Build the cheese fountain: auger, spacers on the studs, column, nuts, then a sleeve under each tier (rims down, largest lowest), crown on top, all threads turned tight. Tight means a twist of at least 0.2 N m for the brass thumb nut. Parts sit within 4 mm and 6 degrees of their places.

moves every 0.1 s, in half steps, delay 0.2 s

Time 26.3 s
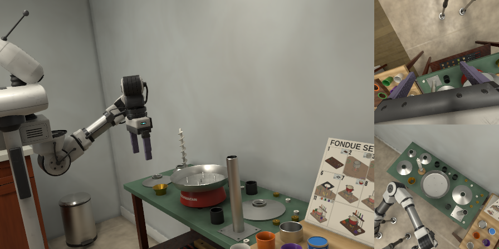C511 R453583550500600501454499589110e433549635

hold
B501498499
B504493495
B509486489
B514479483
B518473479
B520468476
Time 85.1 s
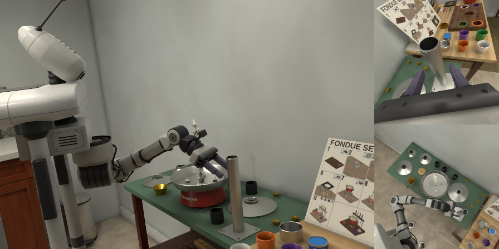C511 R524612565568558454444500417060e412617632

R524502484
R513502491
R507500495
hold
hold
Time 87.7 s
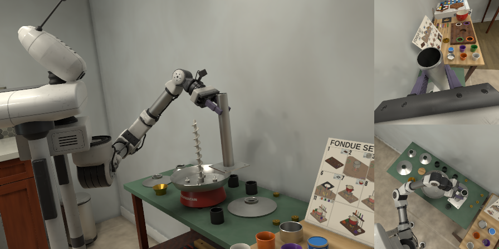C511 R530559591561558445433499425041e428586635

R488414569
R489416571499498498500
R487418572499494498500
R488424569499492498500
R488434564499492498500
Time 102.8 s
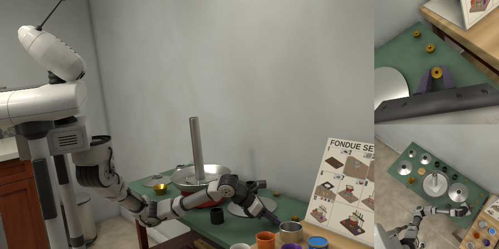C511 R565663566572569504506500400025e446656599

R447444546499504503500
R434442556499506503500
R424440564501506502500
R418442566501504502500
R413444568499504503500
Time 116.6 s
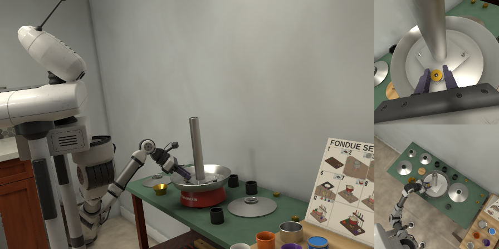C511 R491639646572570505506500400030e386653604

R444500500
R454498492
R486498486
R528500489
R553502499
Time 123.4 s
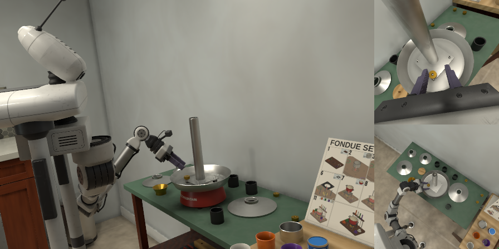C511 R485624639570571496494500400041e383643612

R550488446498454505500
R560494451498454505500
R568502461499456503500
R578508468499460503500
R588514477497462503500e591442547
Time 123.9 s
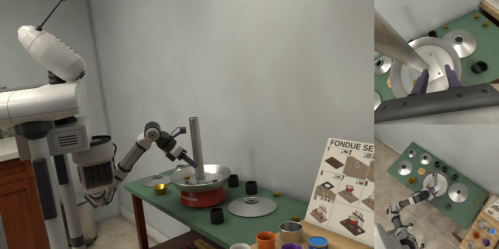C511 R498620626562575523535500406041e392638619

R592518484497464503500e589422547
R595522491497466503500e585408542
R599526496496468501500e594418528
R601530502496472501500e599430513
R600534504497474503500e603448499
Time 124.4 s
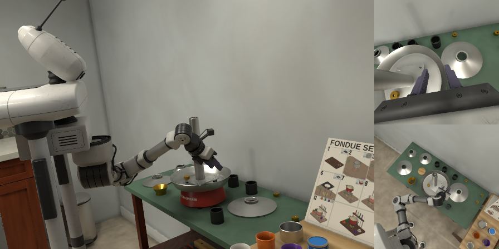C511 R521624621549577541563500423041e415621631

R600536509495474504500e604468486
R601540511494474502500
R601546512493476503500
R599550513493478505500
R596558515495480504500
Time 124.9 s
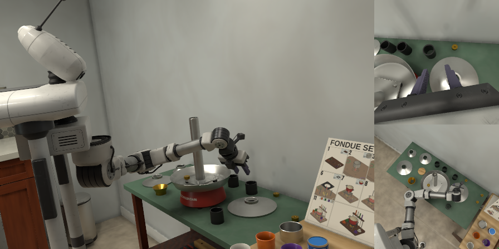C511 R548634622536579549580500440041e443609629

R590566517494484502500
R579570517496488501500
R566568515496490501500
R550560513
R532548511497498499500
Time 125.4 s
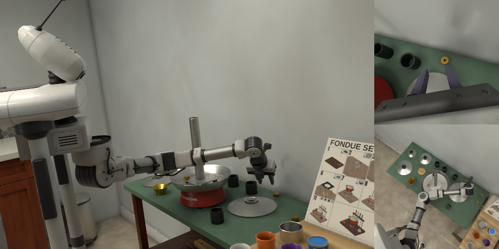C511 R571649626526582551589501454041e466610617

R518532508
R508518503
R503508503
R501504502
hold
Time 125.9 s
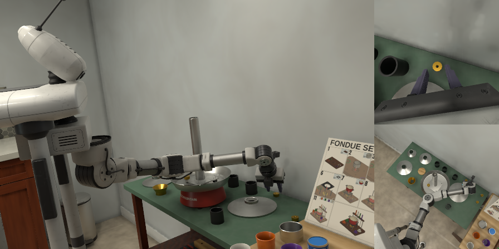C511 R578658627525583550590500455041e473612611

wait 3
R505506507
R507514512
R510522515
R509526513500500500471
R506522510
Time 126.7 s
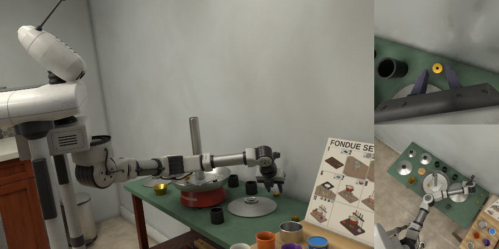C511 R579660629525583550589500455041e474613610

R503516507
hold
hold
hold
hold
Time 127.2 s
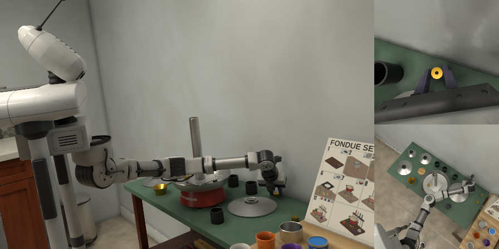C511 R581664631525583550589500455027e475614609

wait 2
R500492500
R497480499
R484462498
R468446495
R445434491
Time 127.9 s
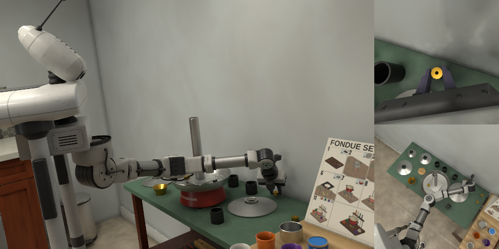C511 R580662631525583550589500455026e475613609

R427430488
R414430484500500500500
R407430482e431476550
R402432480e429462549
R398436481503498501500e424440548
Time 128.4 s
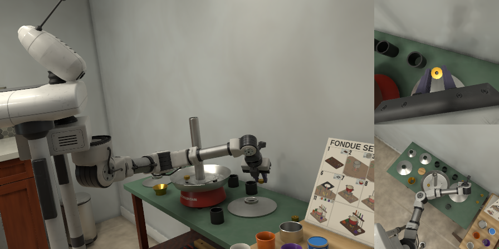C511 R563644628526583550589499455026e462610620

R394444481e420436544
R390454482503498501500e416440537
R387464486e406434534
R382476490500498500500e399440528
R382494494e391442518
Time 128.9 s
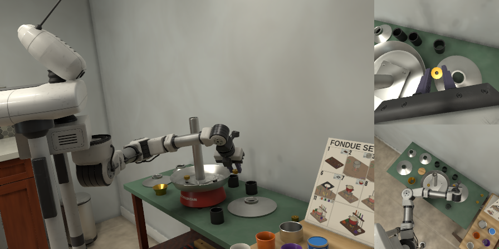C511 R535630623526581552590500455026e442597632

R383504498498500501500e387462512
R391520501497500503500e394494504
R408524505
R429524506
R450518504498500501500
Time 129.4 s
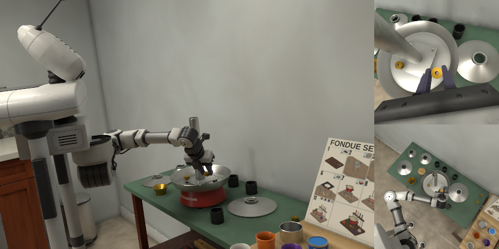C511 R506630622526582551590500456026e413586636

R469512503
R484508502
R492504501
hold
hold
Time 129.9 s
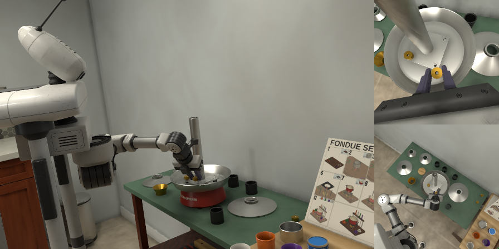C511 R496634623525583550590500456026e400589635

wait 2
R505502513
R512504525
R513510529
R512512525500502500500
R506514515
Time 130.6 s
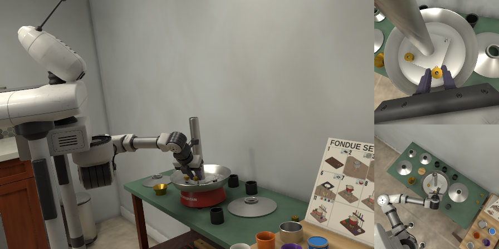C511 R497634626525583550590500456026e400589635

R502512506500500500500
R500512500
R500512500
hold
hold
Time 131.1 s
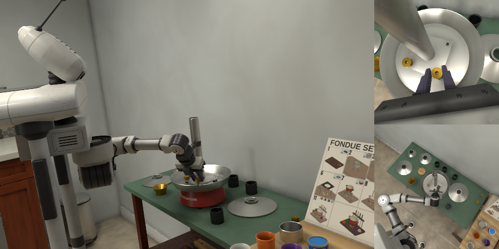C511 R498638629525583550590500455026e399591635

R500502500500500500510
R500502500500500500504
hold
hold
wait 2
R501500502
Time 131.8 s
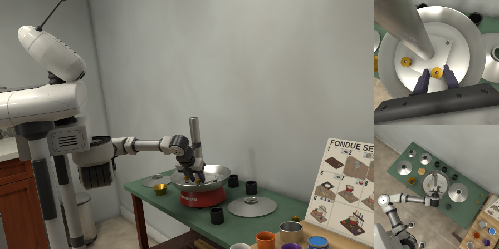C511 R498639629525583550589500455032e399591635

R511500511
R518500519
R506500517
R491500505
R477500479
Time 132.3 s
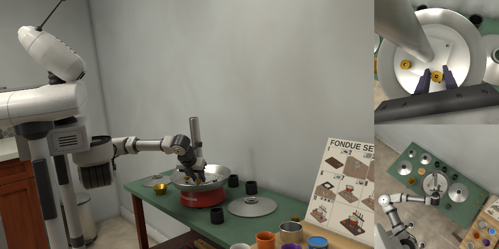C511 R500639631525583550590500456030e400591635

R474500454
R486500458
R507500480
R522502519
R529502547
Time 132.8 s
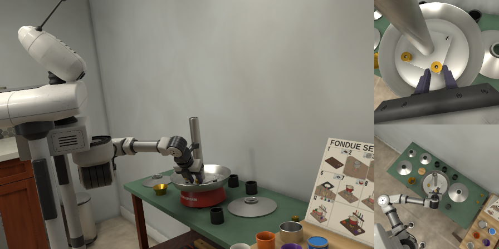C511 R496639626525583550589500455030e399592635

R517500543
R496500519
R476500481
R472500455
R486500458
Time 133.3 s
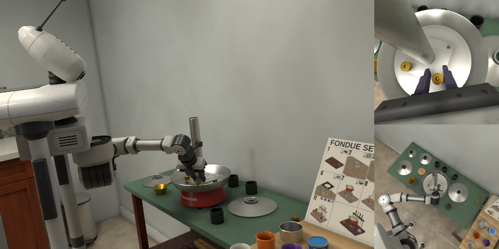C511 R499639632525583550590500456030e399591635

R507500480
R524500519
R529502547
R517500543
R496500519
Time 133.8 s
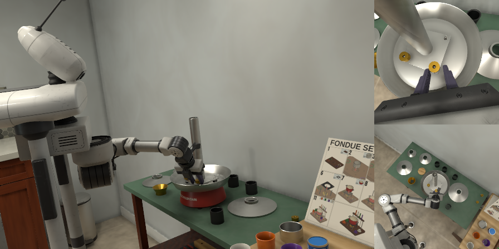C511 R498639627524583550590500456032e401592635

R478500483
R474500454
R486500458
R507500480
R524502519
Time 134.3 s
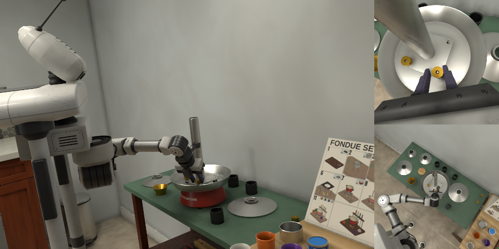C511 R497639628525583550589500455030e398592635

R529502547
R517500543
R496500519
R478500481
R471500453
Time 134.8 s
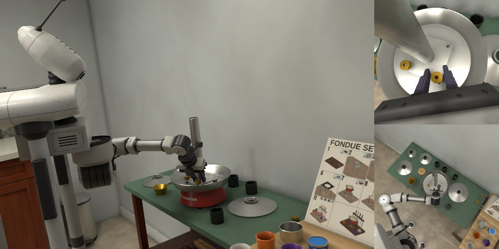C511 R500639632525583550590500456030e400592635

R486500458
R506500483
R525500520
R529500547
R516500541
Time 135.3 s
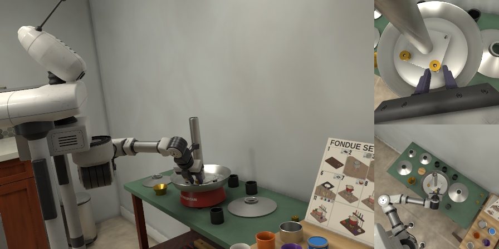C511 R497639625525583550589500455030e400592635

R496500519
R478500481
R473500452
R486500458
R508500482
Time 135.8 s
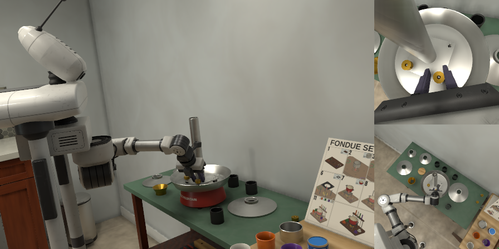C511 R498639631525583550589500455031e399592635

R525502520
R529502547
R517500543
R496500519
R478500481
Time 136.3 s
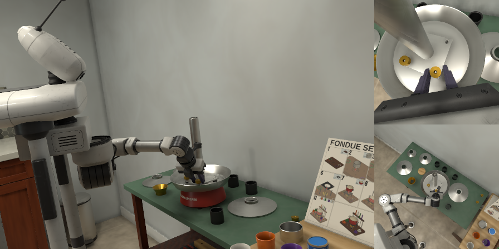C511 R499639630524583550590501456031e401592635

R473500452
R486500458
R507500480
R514502508
R509502524
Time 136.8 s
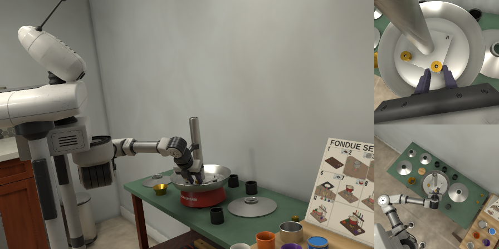C511 R496639626525583550589500455030e399592635

R509500522
hold
R501500502
hold
hold
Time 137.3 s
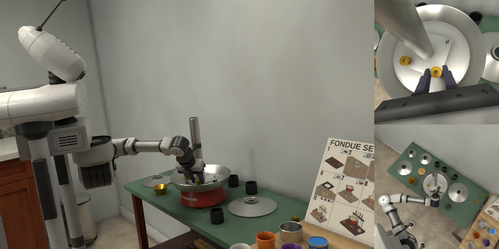C511 R498639629525583550590500456030e400592635

hold
R511500511
R518500523
R509500522
R491500510
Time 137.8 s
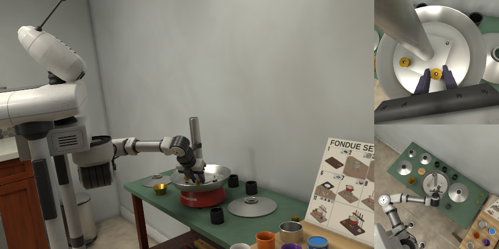C511 R499639630525583550590500455030e400592635

R475500480
R471500453
R485500456
R505500481
R525500520
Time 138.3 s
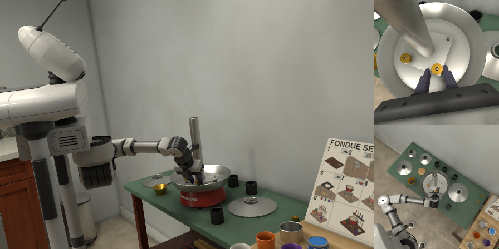C511 R496640626525583550589500455030e398593635

R529500547
R517500543
R495500519
R478500481
R473500452
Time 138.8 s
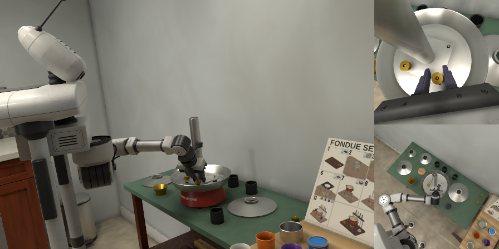C511 R499640632525583550590500456030e400592635

R486500458
R506500483
R524500519
R529500547
R517500543
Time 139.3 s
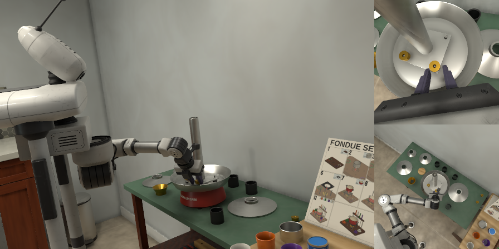C511 R497640626525583550590500456031e400593635

R496500519
R476500481
R471500453
R485500456
R505500481
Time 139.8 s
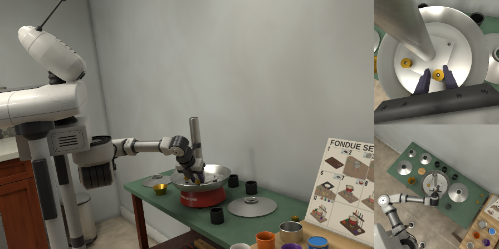C511 R497640629525583550589500455031e398593635

R522500519
R529500547
R517500543
R496500519e484492498
R476500481
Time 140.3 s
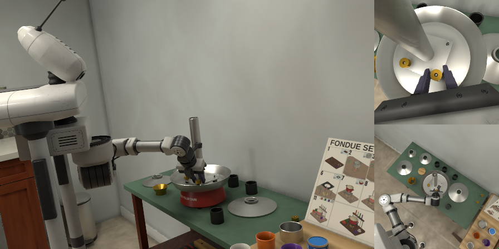C511 R499640631524583550590500456031e401593635

R471498453
R485500456
R508500482
R525500520
R529500547
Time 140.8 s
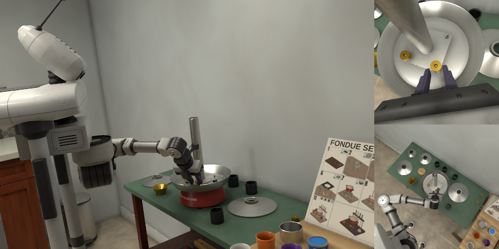C511 R496639625525583550589500455030e399592635

R516500541
R496500519
R478500483
R473500452
R485500454
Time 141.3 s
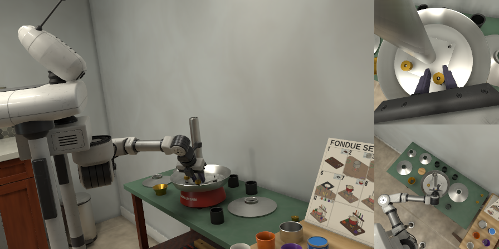C511 R499639632525583550590500456031e399592635

R505498481
R522500519
R529502547
R517500543
R497500520
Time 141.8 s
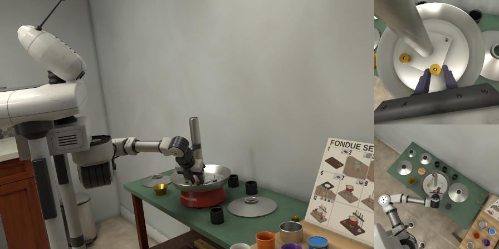C511 R498639628524583550590500456031e400592635

R478500483
R473500452
R485502454
R504500477
R514500508
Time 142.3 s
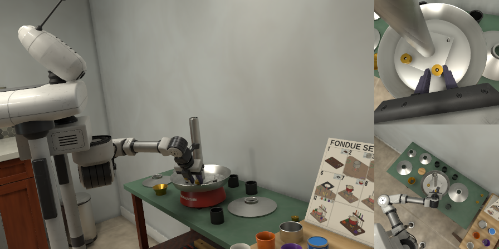C511 R496640627525583550590500455030e398592635

R510500526
R507500523
hold
hold
hold
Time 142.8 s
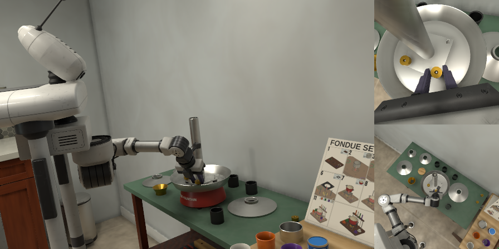C511 R498640629525583550590500456030e399592635

hold
R500500500500500500470
hold
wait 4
R503498501500512500500
R503498501500530500500
